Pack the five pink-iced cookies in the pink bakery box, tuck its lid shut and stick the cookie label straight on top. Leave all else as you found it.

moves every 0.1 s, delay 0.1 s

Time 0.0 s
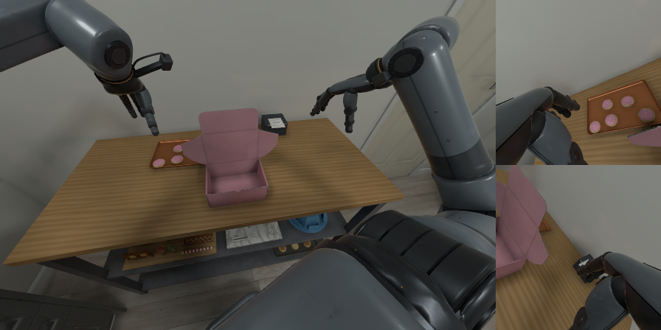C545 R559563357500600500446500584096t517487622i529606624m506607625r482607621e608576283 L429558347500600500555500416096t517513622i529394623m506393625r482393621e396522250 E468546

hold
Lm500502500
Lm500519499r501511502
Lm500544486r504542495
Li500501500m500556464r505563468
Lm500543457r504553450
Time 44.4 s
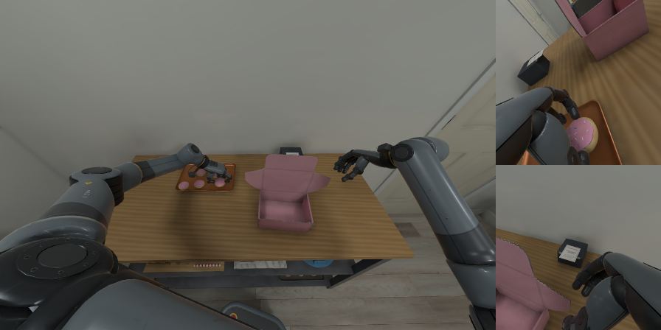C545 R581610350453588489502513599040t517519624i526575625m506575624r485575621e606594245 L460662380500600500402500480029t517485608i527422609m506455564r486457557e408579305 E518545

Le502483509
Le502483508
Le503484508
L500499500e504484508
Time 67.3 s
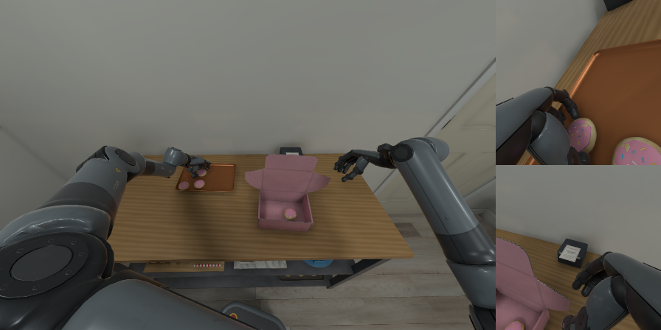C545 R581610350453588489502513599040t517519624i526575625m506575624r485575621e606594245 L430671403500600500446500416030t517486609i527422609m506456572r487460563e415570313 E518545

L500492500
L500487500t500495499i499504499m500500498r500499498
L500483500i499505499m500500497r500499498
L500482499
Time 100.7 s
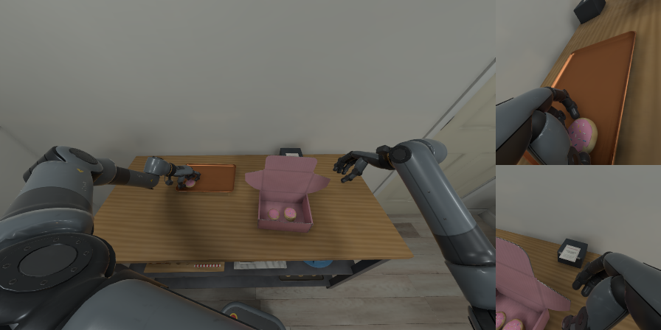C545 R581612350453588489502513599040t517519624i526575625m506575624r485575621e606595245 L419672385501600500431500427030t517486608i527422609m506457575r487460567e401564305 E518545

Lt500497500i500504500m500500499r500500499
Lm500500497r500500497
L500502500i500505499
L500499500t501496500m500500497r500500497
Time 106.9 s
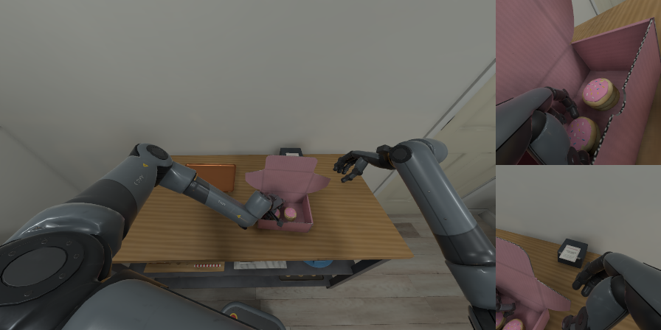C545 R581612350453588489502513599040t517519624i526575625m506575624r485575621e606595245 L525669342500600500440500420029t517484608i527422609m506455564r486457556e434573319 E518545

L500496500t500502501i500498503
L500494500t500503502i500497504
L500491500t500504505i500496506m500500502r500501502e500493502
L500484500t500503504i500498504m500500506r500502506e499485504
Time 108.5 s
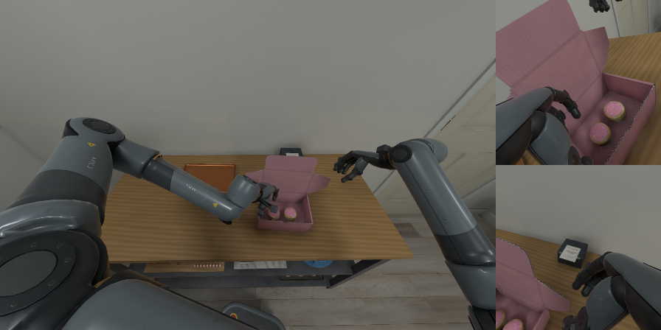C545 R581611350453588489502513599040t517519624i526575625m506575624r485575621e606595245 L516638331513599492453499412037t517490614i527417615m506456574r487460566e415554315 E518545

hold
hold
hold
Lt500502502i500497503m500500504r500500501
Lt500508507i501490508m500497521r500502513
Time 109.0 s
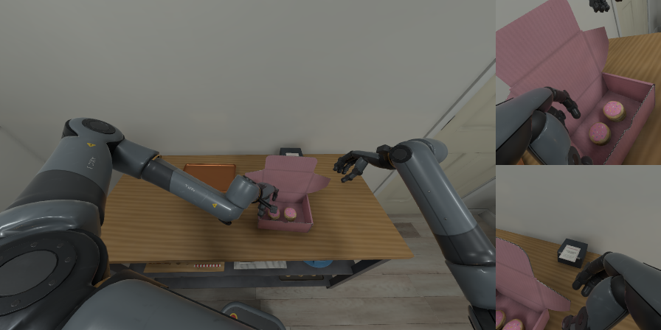C545 R581612350453588489502513599040t517519624i526575625m506575624r485575621e606595245 L516638331513599492453499412037t517490614i527417615m506456574r487460566e414554315 E518545

Lt500517509i501482509m500476542r500489539
Lt500520506i502481504m500445544r497454553
Li501489500m500447529r495436541
Li500496499m500463509r495444516
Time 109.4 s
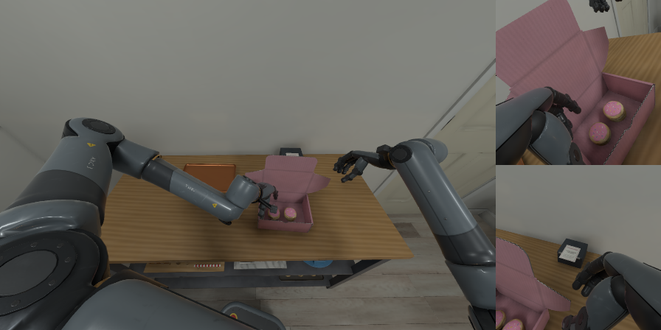C545 R581612350453588489502513599040t517519624i526575625m506575624r485575621e606595245 L516638331513599492453499412072t516505623i529398625m506435616r487451605e414554315 E518545

Lt501503500m500481500r498476501
Lr499489498
Lt500501500
Le496510497
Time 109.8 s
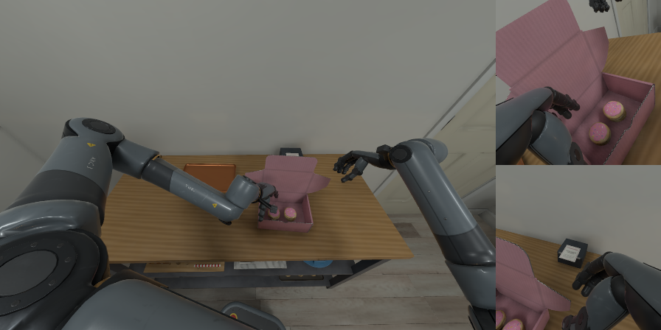C545 R581612350453588489502513599040t517519624i526575625m506575624r485575621e606595245 L516638331513599492453499412096t517513622i529394623m506394625r482398622e414554315 E518545

Le492522493
Le490528490
Le491529489
Le492529488
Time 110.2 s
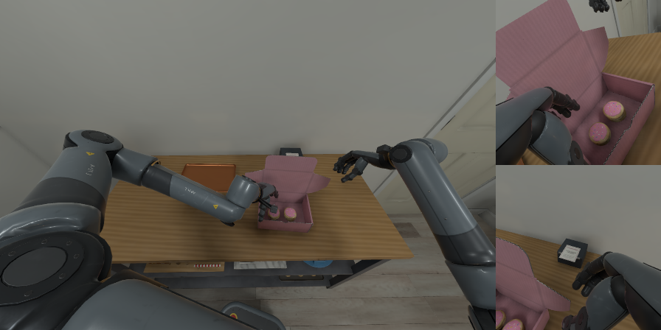C545 R581612350453588489502513599040t517519624i526575625m506575624r485575621e606595244 L516638331513599492453499412096t517513622i529394623m506393625r482393621e411561313 E518545

L501500499e493530487
Le495530486
Le496531485
Le497531483
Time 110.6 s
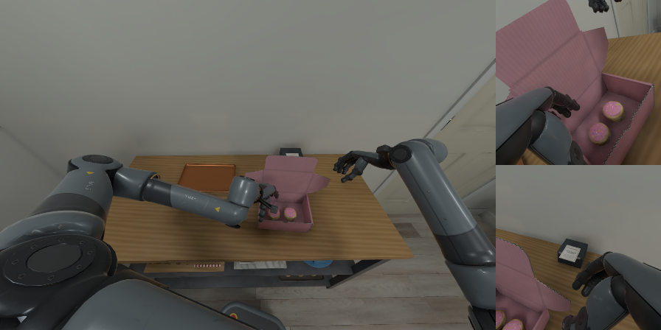C545 R581612350453588489502513599040t517519624i526575625m506575624r485575621e606595244 L516638331513599492453499412096t517513622i529394623m506393625r482393621e408574307 E518545

Le499523487
hold
L500500500
hold
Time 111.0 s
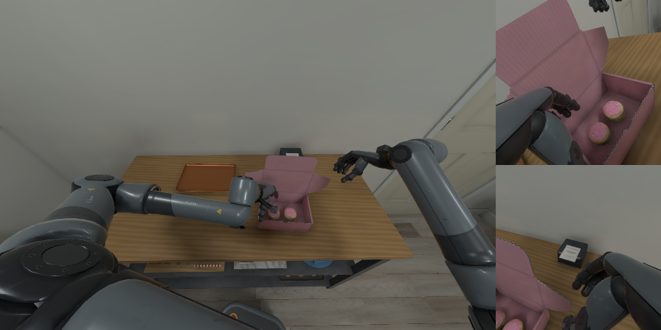C545 R581612350453588489502513599040t517519624i526575625m506575624r485575621e606595245 L516638331513599492453499412096t517513622i529394623m506393625r482393621e408583302 E518545

hold
R498500502 L494492503499497499500t500496501i500505501m500502500r500501500
R497501504 L488484508497495497500t500491502i499511501m500507500r501507500
R496502505 L484480511496494495500t500486502i499515501m500512500r501512500
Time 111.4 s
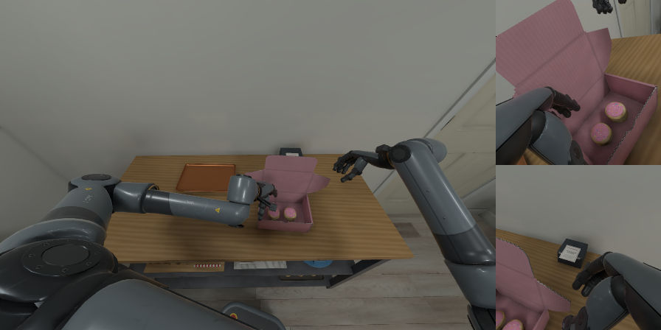C545 R581612351453588489502513599040t517519624i526575625m506575624r485575621e606595245 L514635332514599491456499410096t517511622i529397624m506394625r482394621e406582302 E518545

R495502505 L482477512496494495500t500488501i499513500m500511500r501511500
R495501504 L479473515496492495500i499512500m500511500r501511500
R496501504 L477469518495491494500t500496500i499512500m500512500r501511500
R497501504 L475468522494490493500i499512500m500512500r501511500
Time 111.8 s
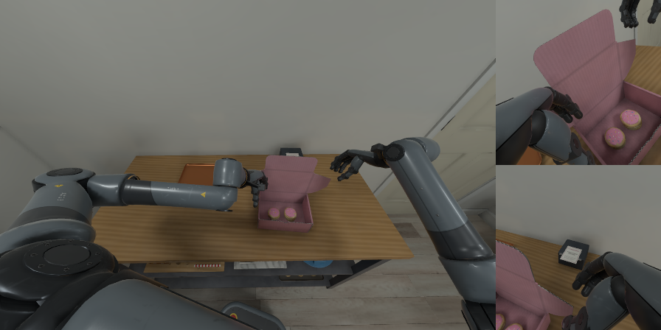C545 R579612353453588489502513599040t517519624i526575625m506575624r485575621e605595247 L506625338524596487465496406070t517497626i527414625m506408625r483408621e399574299 E518545

R497501504 L475470527494490492500t500498498i500505500m500512500r501511500
R497501504 L480478531495490493500t500492499i500505500m500511500r501511500
R496502504 L486487534495491494500t500490500m500505500r500505500e497485500
R497502504 L492495532496493495500t500489500m500504500r500504500
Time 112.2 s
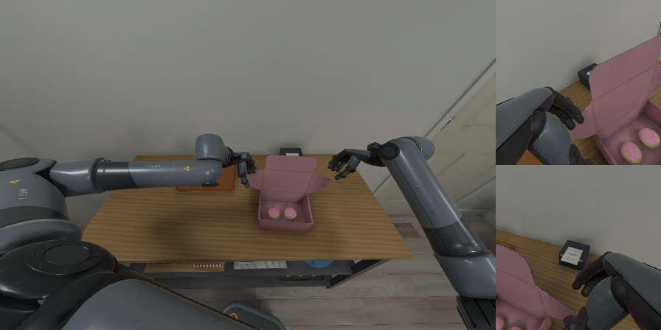C545 R578613354453588489502513599040t517519624i526575625m506575624r485575621e604594249 L497614350536592484479491403053t517492624i526424625m506423625r485422621e391563295 E518545

R497502504 L496500528497494496500t500499500i500502500
R497501504500501500500 L499503523497495496500t500496499i500504499m500503499
R497501503 L499503519498496497500t500497500i500499500m500501500
R498500502 L499502511499497498500t500497500i500500499
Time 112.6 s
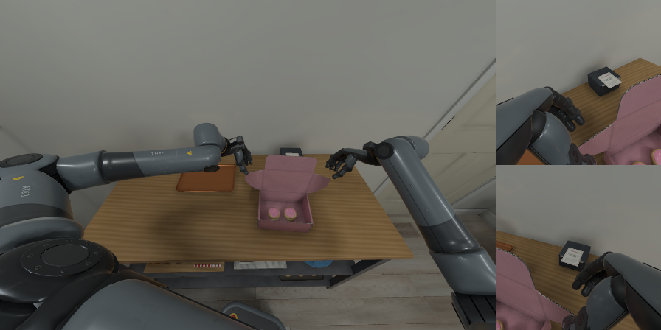C545 R576614356453588490502513599040t517519624i526575625m506575624r485575621e603595250 L495613361544588482486487402043t517486623i526427624m506425624r485424621e393562297 E518545

Lt500494500i500501500m500501500
Lt500499500i500499500m500499500
L501500499t500499500
R500501499t500504500i500497500m500498500r500497500 L501501499t500498500i500501500m500503500r500504500
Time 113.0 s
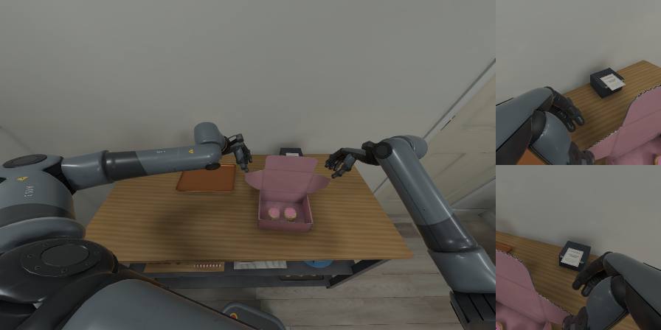C545 R576614357453588490502513599040t517519624i526575625m506575624r485575621e603595250 L495614363545588482488487402039t517481624i526426624m506425625r485424621e393563297 E518545

R497505499t500506500i500495500m500495500r500495500 L504506498500498500500t500495500i500504500m500505500r501506500
R494510498500501500500r500495500 L507512496500497500500m500505500
R492514498t500505500i500495500m500495500r500495500 L508516495t500496500i500504500m500505500r501506500
R492515498t500505500i500495500m500495500r500494500 L508517496t500496500i500504500m500505500r501506500
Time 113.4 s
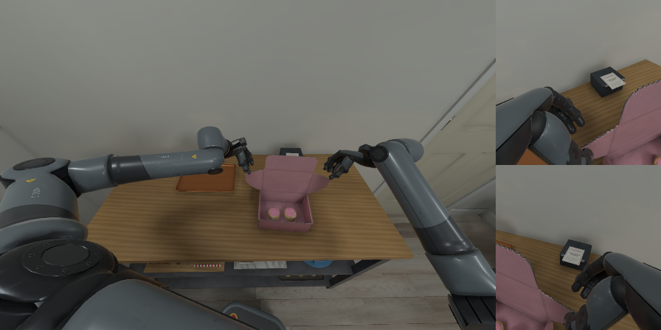C545 R574617356453588490503513599030t517524624i526571625m506571624r485570621e603596249 L497617362545588484490487401031t517478624i526429624m506430625r485430621e395565298 E518545

R492514498i500495500m500495500r500494500 L508515497t500496500m500505500r501506500
R493513498t500504500i500495500m500495500r500494500 L506512497t500496500i500504500m500505500r501506499
R494510499t500505500i500495500m500495500r501494500 L504509498t500496500i500504500m500505500r501506499
R496506499t500505500i500495500m500495500r501494500 L503507498t500496500m500505500r501506500
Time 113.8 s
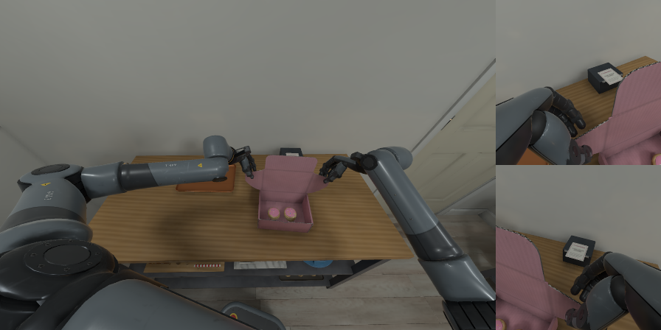C545 R571623355453588490503513599019t517529624i525565625m506565624r486563621e601599248 L500623361545588484490487401022t517473624i525434624m506436625r486437621e397571298 E518545

Rt500505500i500495500m500495500r501494500 L502504499t500496500i500504500m500505500
Rt500505500i499495500m500495500r501494500 Lt500495500i500504500m500505500r500505500
R500500500t500505500i499495500m500495500r501494500 Lt500495500m500505500r501506500
Rt500505500i499494500m500495500r500494500 Lt499495500i500504500m500505500r501506500
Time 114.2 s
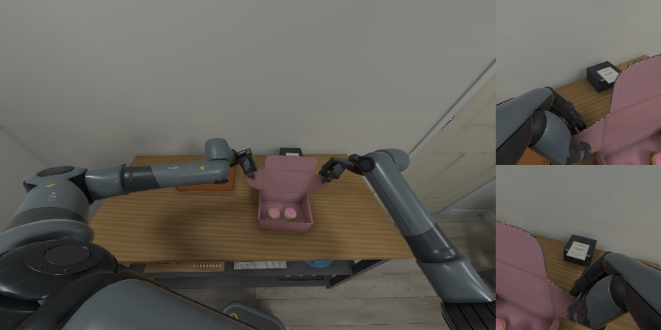C545 R570624355453588490503513599007t517535624i525559625m506559625r487556621e600599247 L501625360545588484490487401012t517468624i525438624m506442625r487443621e397572299 E518545

Rt500505500i499494500m500495500 Lt499495500i500504500m500506500
Rt500501500i500495500m500495500r500499499 Lt500495500i500504500
Rt500504499i500498499m500500499r500498499 Lt500495500i500504500
Rt500508497i500497498m500500499r500497499 L500500499500499500500t500500499i500504500m500501499
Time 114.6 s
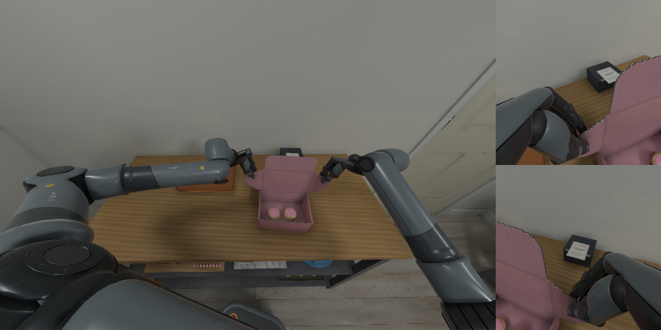C545 R570624355453588490503513599000t517537624i524553625m506553625r487553621e600599247 L501625360545588484490487401002t517464624i524443624m506447625r487448622e397572299 E518545

R500500497500504500500t501513495i500496497r500498499 L500500497500496500500t500500499i500504500
R499500495500508500500t501511496i500495498m500499499 L500500495500492500500t500498499m500502499
R498500492500512500500i499493498m500497499r500498499 L500499492500488500500t501493498i500501499r500502499
R497500491500515500500 L501500490500485501500t501489498i500502499m500503499
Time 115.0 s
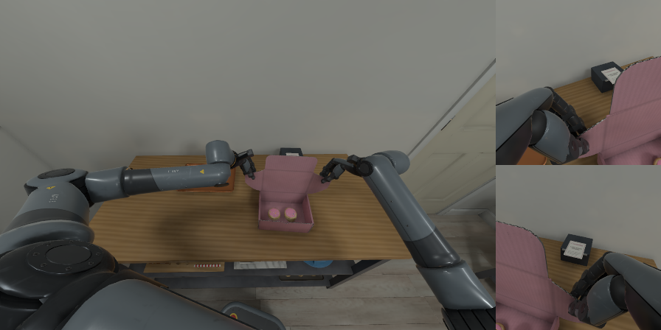C545 R570624354453588494511513598000t517539623i524554625m506554624r487552621e600600245 L501625359547588488499487401000t516464624i524447624m506447625r487448621e397573298 E518545

R496500490500516500500r500498499 L502500490500484500500t502487496i500503498m500504498r500503499
R495501491500515500500t501510497 L503500491500484500500e507511501
R493501492500515500500 L504500491500484500500t502489497i500504498
R492501492500515500500 L505500491500484500500
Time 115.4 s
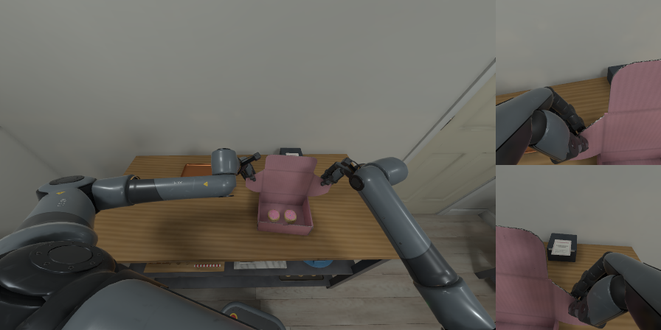C545 R569624351453588506534512593000t517539623i524553625m506553624r487552621e599605239 L502625356548588499522487403000t517461623i524446624m506448625r487449621e399578297 E518545

R491501492500515501500 L506500491500485500500t501490497
R490502493500515501500 L507500491500485500500i500505498
R490502494499516500500 L508500492500484500500
R489502495499516500500 L509501493500484500500
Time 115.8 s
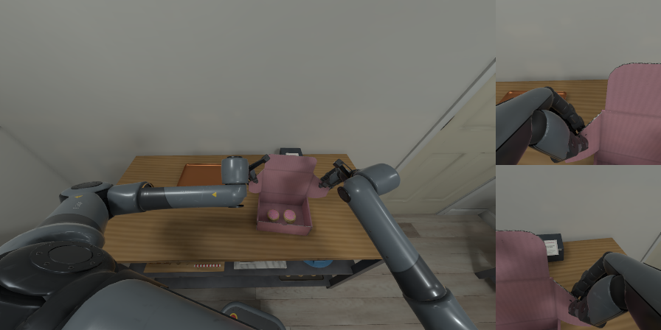C545 R567623348455588517556512582000t517539623i524554625m506553624r487551620e595609235 L503624353547588510544487411000t517461623i524445624m506448625r487451621e404585299 E518545

R488502496500515500500 L510501494500485500500e523513508
R488502496500514500500 L510501494500486500500
R488503496500512500500 L510501494500488500500
R487503496499509501500 L510502493499491500500
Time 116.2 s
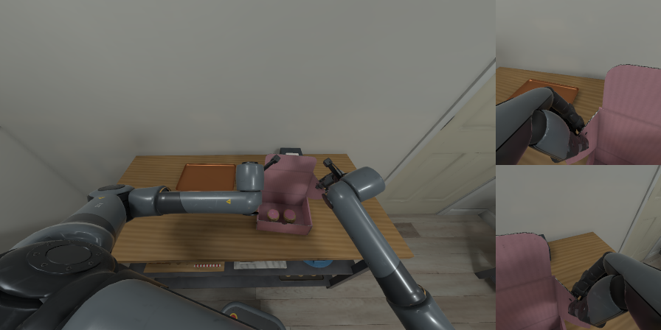C545 R564623346460588527573512567000t517539624i524555626m506552624r487551620e589613235 L506624350543588521563487424000t517461624i524443625m506448624r487451621e413591301 E518545

R487504496499507501500 L510502493499492500500
R487505496499507500500e493503501 L511503493500493500500
R488507493499505500500 L511505490500495500500
R488510490499503500500 L509508487499496500500
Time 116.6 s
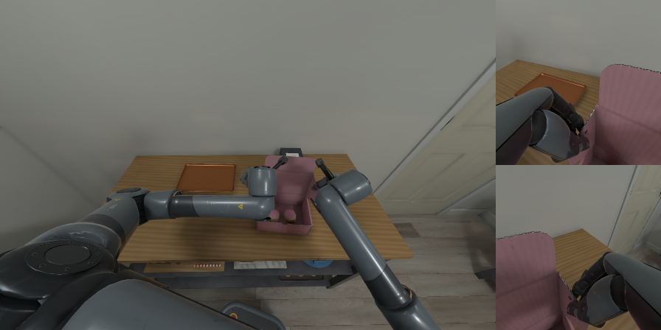C545 R561624344464588532582512556000t519538624i524557626m506551623r487551620e586615235 L509625348540587527573488433000t519461624i525441625m506449624r487451621e421595302 E518545

R489513487499501501500 L508511484t498491497m500502500
R491517486499499501500 L507514483
R492521485500497501500 L505519482500503499500e497505495
R494523485503496500500 L503521483503504499500
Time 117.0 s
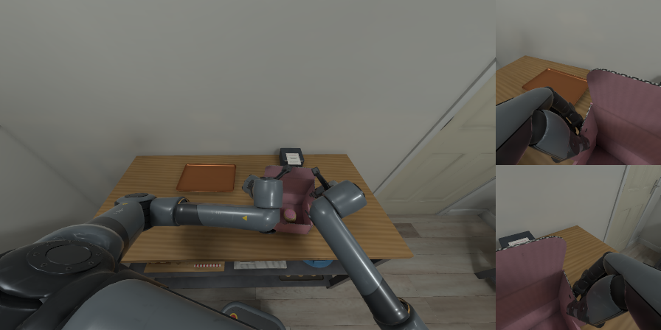C545 R559628338466587535584512554001t519538624i525559626m506551623r487551620e584617230 L510629342538587529576488436001t518462624i525439626m506449625r487451621e424598301 E518545

R495525484506495500500 L502523483506505499500
R495526485509495500500 L502524484509505499500e493510485
R495525487511495499500 L501524487511506499500m500502498e493513481
R496525490511494499500 L502523489511507499500e492514480
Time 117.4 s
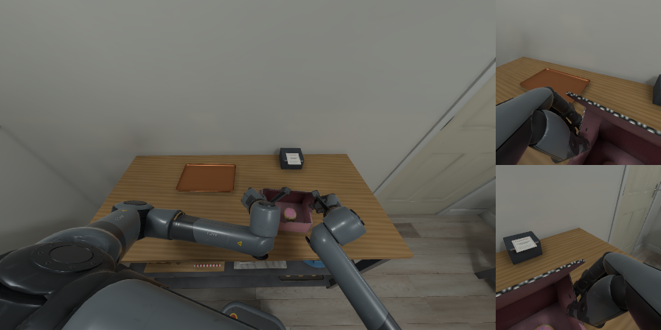C545 R558636331466583544582503557002t518536624i525559626m506551623r487550620e585619215 L510637335540583539574496432002t518463624i525439626m506450625r487451621e421602297 E518545

R496522493510494499500 L502520492510506500500e494513480
R495517496508494500500 L503515494508505500500e496511482
R495512498504496500500 L504510497504504499500e497506489
Lt498489496i499513496m500500501
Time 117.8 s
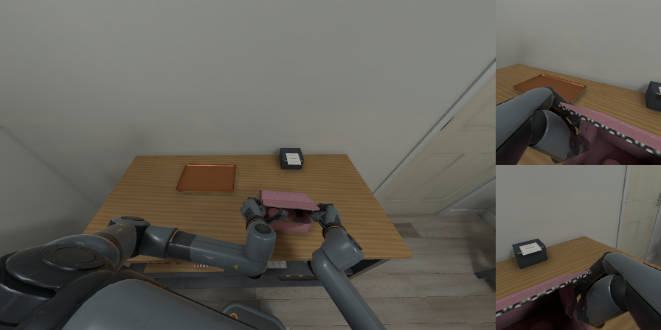C545 R558642328465576555579492561004t519536625i525560627m506551623r487550620e584618202 L509643333542576549570507429002t518463624i525438626m506451623r487451621e419607288 E518545

Rt498512496i499487495r500501500 L504502500499503500500m500501500
hold
L504502500499503500500
Rt498510497i499490497 Lt499492498i499510498
Rt499503499i500496499 L503502501t499497499i500503499m500499500e499501498
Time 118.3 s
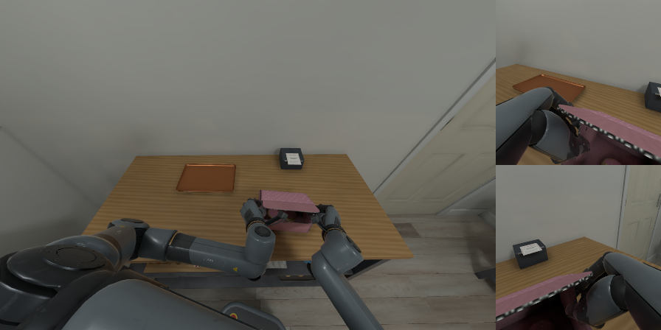C545 R558642328465576555579492561004t519535625i525560626m506551623r487551620e583618201 L509644332542576550570508429003t518464624i525438626m506451624r487451621e419608287 E518545

R498503502t500499500i500500501m500501500 Lt500501500i500499500r500499500e498503495
R499503501t500498500i500501500m500502500r500501500 L502502501t500501500i500498500m500498501r500498500e498504493
R500502501t500498500i500501500m500503500r500502500 L500501500t500502500i500499500m500497501r500497500e497504492
R501502499t500498500i500502499m500503500r500503500 L499500498t499502499i500499499m500497500r500497500e497504492
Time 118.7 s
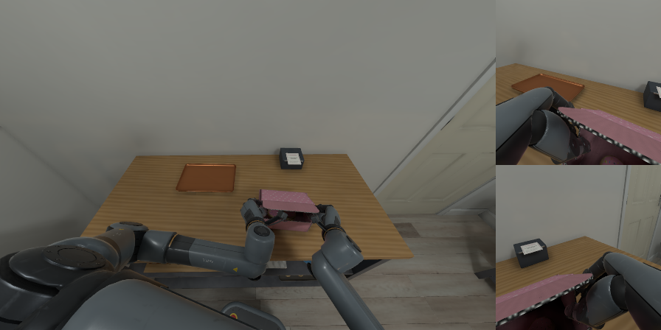C545 R558643328465576555579493561007t519534625i525563627m506552623r487552620e583617201 L510644332543576549569507428006t518465624i525436626m506450624r487450620e418609285 E518545

R501501496t499495499i500505499m500506500r499508500 L498500496t499505499i500496499m500492500r499493500e497504490
R500498491499499500500t498491499i501508498m500512501r499508500 L498498492499501500500t499509499i501491498m500489499r499488500e497506487
R499495487498500500500t498488499i501512497m500513501r499512501 L497496487498501500500t499513500i501486498m500485500r499484500e497505488
R498493482496500500500t499489499i501512497m500514501r499515501 L497493483497500501500t500516500i502482498m500483501r498482501e497503491
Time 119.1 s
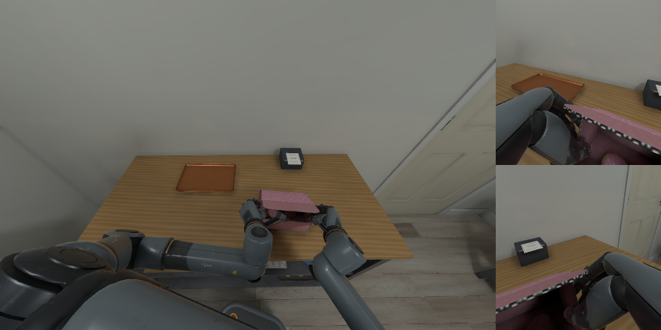C545 R558643326464576554578493562018t519529624i525568626m506559623r486558620e584617199 L509643330544576548568506427017t517470624i526431625m506443624r487443620e417611280 E518545

R497491479t499493500i501506500m500511501r499513501 L495492481496500501500t500517500i501484500m500482501r498481501e496501493
R498489477501497497500i500500501r499509500 L488494484496501499500t500518500i501486501m500480501r498479500e487497492
R497486477505494492500e509486475 L481497490496501498500i501493501m500483500r499484500e477492492
R494482476507491490500 L480498498493502494500i500499500e471485493
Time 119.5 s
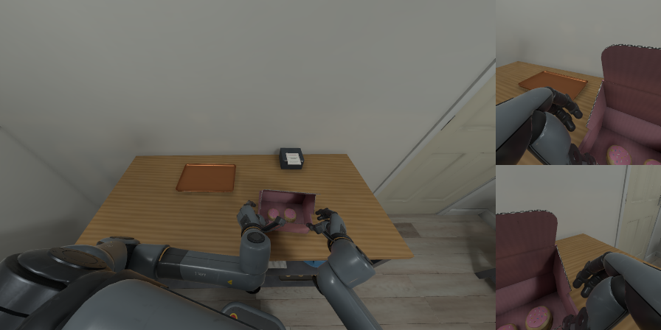C545 R558639317464578551577493564041t517518624i526577624m506574625r485574621e586614192 L506640323544579543568503427057t517489624i527411624m506421625r484420621e414611276 E518545

R491481475508490489500 L482498506490503491500
R488479477509490489500 L485498513488504489500i500502500
R484478480510490488500 L488499517487504489500
R480478484510490488500 L490499519487504489500
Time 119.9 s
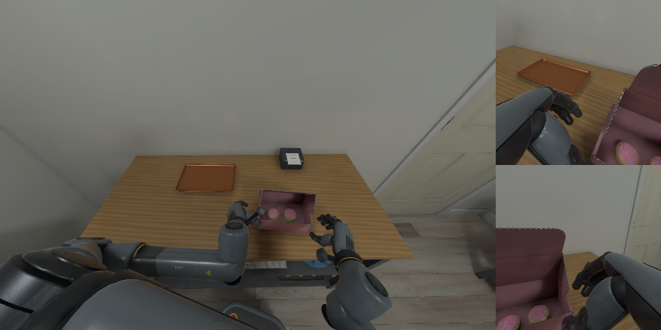C545 R555630307470577556565473571041t517518624i526575625m506575625r485575621e589606180 L499640324555578531564484425070t517497624i528410624m506410624r484410621e401604274 E518545

R476479490510490489500e500492489 L490499519488504489500
R475478497510489489500e503498499 L489498519488504489500
R475478503510489488500e504503507 L489499519488504490500e482473505
R477478509510490488500 L490499519488504490500e485473507
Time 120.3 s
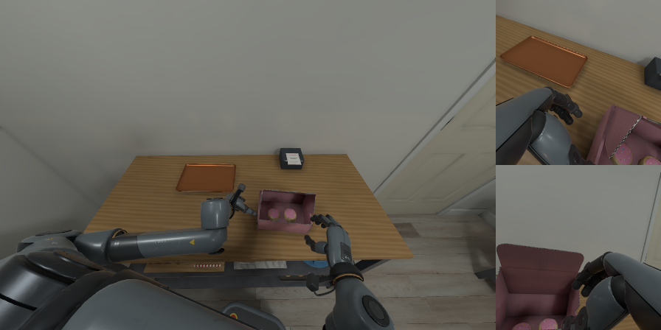C545 R546620303475573564548452574041t517518624i526575625m506575625r485575621e588603175 L495639332569571512554460426070t517497624i527410625m506410624r484410621e392594273 E518545

R480477515510490488500 L491499518489504490500
R484478519509490488500 L494499511493502493500
R486479522509490489500 L497499504
R487480523510490489500
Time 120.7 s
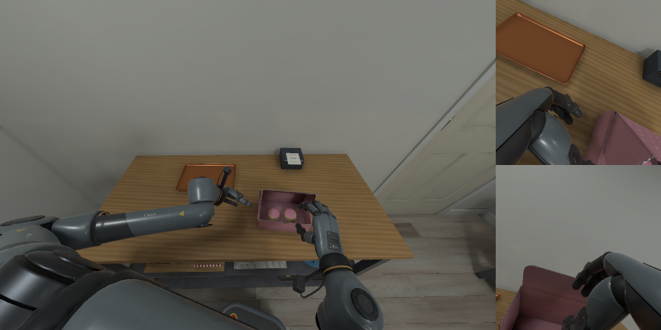C545 R537610308478567571526434571041t517518624i526575625m506575625r485575621e591606183 L492638338579561499543443431070t517497624i527410625m506410624r484410621e387584275 E518545

R486482523510490489500
R482488520508491490500e509506533
R479493517506493492500e503507530
R479497513504496495500e495509524
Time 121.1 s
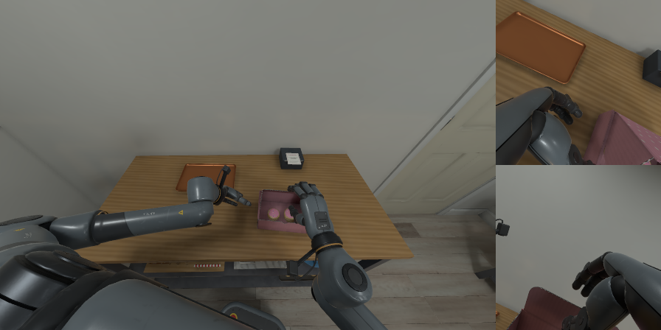C545 R529603318478561577505422563041t517518624i526575625m506575625r485575621e595610198 L492638338579561499544442431070t517497624i527410625m506410624r484410621e387584275 E518545

R481500510e491510519
R488500505e494506511
hold
hold
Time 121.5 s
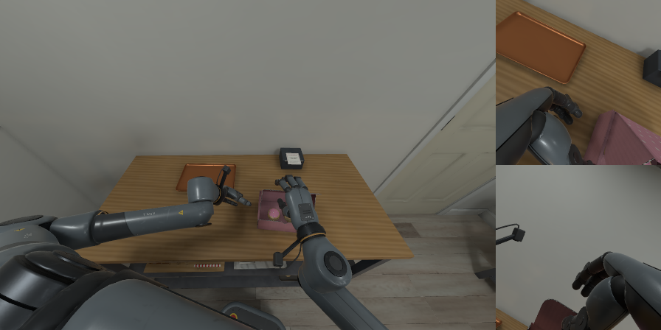C545 R522602322479559578499420560041t517518624i526575625m506575625r485575621e593613206 L492638338579561499544442431070t517497624i527410625m506410624r484410621e387584275 E518545

hold
hold
R502502502499500501500t500506500i500497500m500497500r500497500 L504500510499500500500
R504504504498500501500t500508500i500495500m500495500r500495500 L508500521
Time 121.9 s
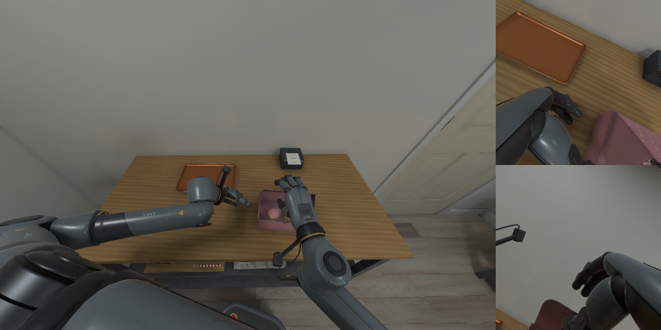C545 R522602322478559578499420560041t517518624i526575625m506575625r485575621e592613206 L492638338579561499544442431070t517497624i527410625m506410624r484410621e387584275 E518545

R504509508i500495500m500495500 L512500528498500499500
R503513509t500506500i500495500m500495500r500495500 L515501530
R502513508t500505500i500495500m500495500r500495500 L519501533498500499500
R501510507t500505500i500495500m500495500r500495500 L525502535498500499500e529510528
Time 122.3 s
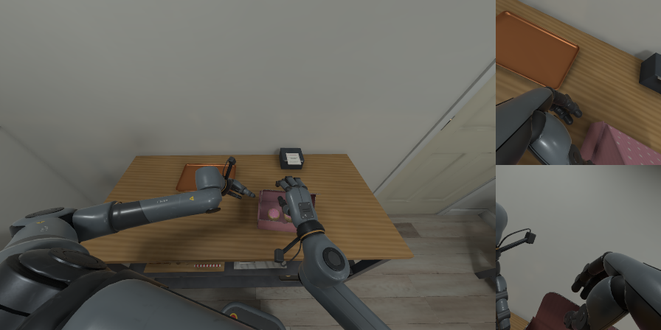C545 R523606325478560577500421561027t517526624i526570625m506570625r485570621e592614207 L496638348580560497543440432070t517497624i527410625m506410624r484410621e393588283 E518545

R501507505t500505500i500495500m500495500r500495500 L533504533498500499500e535511529
R501505503t500505500i500495500m500495500r500495500 L539507527498500499500e539513526
Rt500505500i499495500m500495500r500495500 L542509517e539514520
Rt500505500i499495500m500494500r500495500 L540510509499500499500e536513515
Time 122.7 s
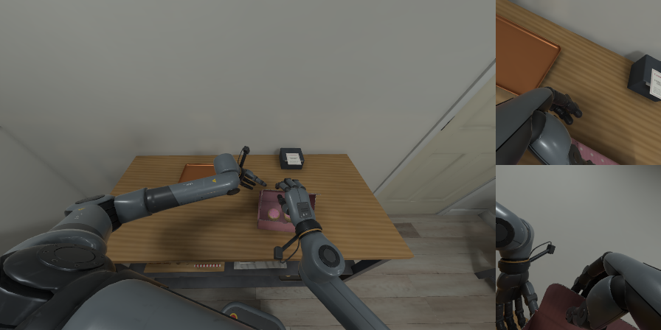C545 R523609327478560577500421561015t517532624i525564625m506563625r486564621e591615207 L510640362581558494541437434070t517497624i527410625m506410624r484410621e408593295 E518545

Rt500506500i499494500m500494500r500495500 L533510500499499499500e529511509
R499500499t500506500i499494500m500494500r500495500 L525508494499499499500
R499502497504500499500t500506500i499494500m500494500r500495500e495502492 L517505493
R499506494508500499500t500502499i500498499m500499499r501494500e491503485 L510504494
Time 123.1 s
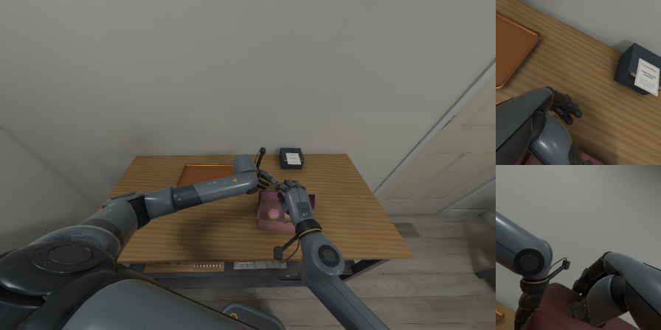C545 R523609327478560577500421561003t517538624i524558625m506556625r486558621e590615207 L524644364582557494540435436070t517497624i527410625m506410624r484410621e420597300 E518545

R499509492510500499500t501512495i499493497m500498498r501494500e495500486 L508504493
R499511492510500499500t503523489i499487494m500495496 L507503494
R500513492511500499500t504529485i499483492m500492496 L505502496
R501514493512500499500t504527486i499483492r500494497
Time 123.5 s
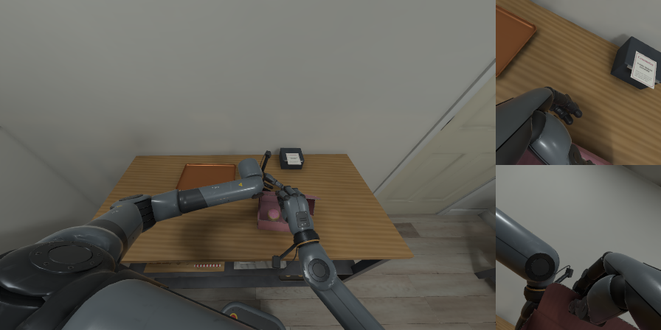C545 R523612325479549585499413550000t517542623i524556625m506555624r487552622e589615203 L529646362582557494541435436070t517497624i527410625m506410624r484410621e423599300 E518545

R500515494512499499500t504526487i499482492m500492496r501493497
R500515495512499499500 L499500499
R500515497511500499500 L499500498
R500515499509500499500 L499500497
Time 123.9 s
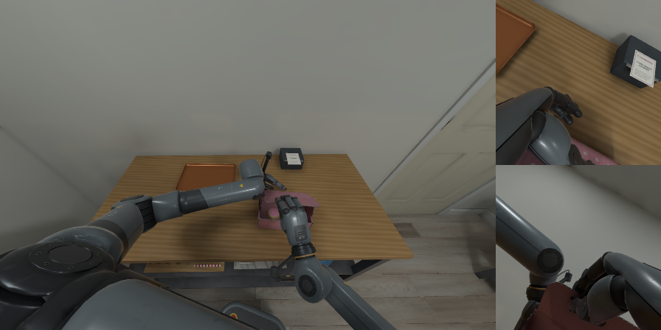C545 R523617321479532592497406533000t517543622i524556624m506554624r487552621e596611207 L529646361582557494541435436070t517497624i527410625m506410624r484410621e423599299 E518545

R500516502506500499500 L500501496
R501516504504500499500 L500501496r500502500
R501511505502500500500
Lr500504500
